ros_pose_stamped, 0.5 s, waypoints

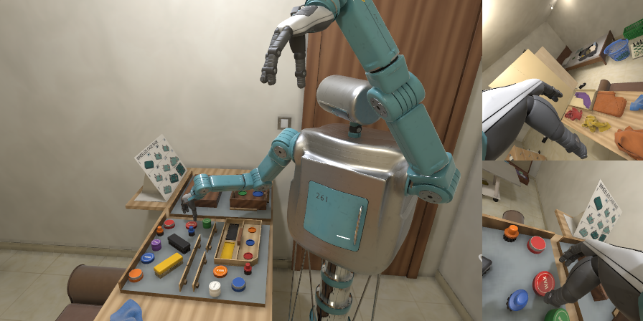R 218 -636 85, 0 0 -100, -17 -99 0, 68, tips 15 6 125, 24 88 126, 6 90 125. L 447 7 773, 19 0 -98, -98 0 -19, 96, tips 15 12 123, 21 -106 124, 4 -106 125. Base. Camera 923 320 847, -69 -62 -39, -66 75 -1
right_pose: {position: {x: 0.2178, y: -0.6361, z: 0.0852}, orientation: {x: -0.997, y: 0.083, z: -0.001, w: 0.001}}
right_gripper: {position: 0.0679}
right_thumb: {thumb_x: 0.0154, thumb_y: 0.0062, thumb_z: 0.1249}
right_index: {index_x: 0.0238, index_y: 0.0883, index_z: 0.1258}
right_middle: {middle_x: 0.0060, middle_y: 0.0900, middle_z: 0.1253}
left_pose: {position: {x: 0.4472, y: 0.0072, z: 0.7728}, orientation: {x: -0.704, y: 0.704, z: -0.070, w: 0.068}}
left_gripper: {position: 0.0960}
left_thumb: {thumb_x: 0.0152, thumb_y: 0.0120, thumb_z: 0.1231}
left_index: {index_x: 0.0212, index_y: -0.1057, index_z: 0.1242}
left_middle: {middle_x: 0.0041, middle_y: -0.1062, middle_z: 0.1253}
base: {forward: 0.0000, left: 0.0000, turn_left: 0.000}

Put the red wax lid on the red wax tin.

right_pose: {position: {x: 0.2197, y: -0.6341, z: 0.0455}, orientation: {x: -0.997, y: 0.082, z: 0.000, w: 0.001}}
right_gripper: {position: 0.0731}
right_thumb: {thumb_x: 0.0154, thumb_y: 0.0032, thumb_z: 0.1248}
right_index: {index_x: 0.0238, index_y: 0.0904, index_z: 0.1254}
right_middle: {middle_x: 0.0069, middle_y: 0.0914, middle_z: 0.1253}
left_pose: {position: {x: 0.4471, y: 0.0078, z: 0.7728}, orientation: {x: -0.704, y: 0.704, z: -0.070, w: 0.068}}
